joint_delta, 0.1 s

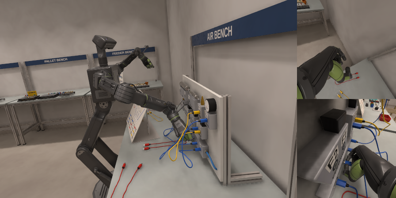R joints 77 59 -108 91 34 -70 159, 543 -450 65, 51 3 -86, -3 -100 -5, 1, tips 16 35 106, 18 57 108, 7 44 63, -10 43 57, -22 41 52. L joints 109 93 -74 120 -102 95 -61, 405 443 411, 56 -40 -72, -21 -92 34, 14, tips 17 -27 106, 18 -67 108, 6 -43 74, -9 -41 66, -22 -39 60. Torso joints 461. Base. Camera 333 -1333 554, -1 97 -25, 99 -2 -11

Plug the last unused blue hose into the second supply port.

R501493503487503506495499t505522487i505479485m500501500r500500500l500501499 L499499499499499500500499t500500501i500500500m500500500r500500500l500500500 B500500500
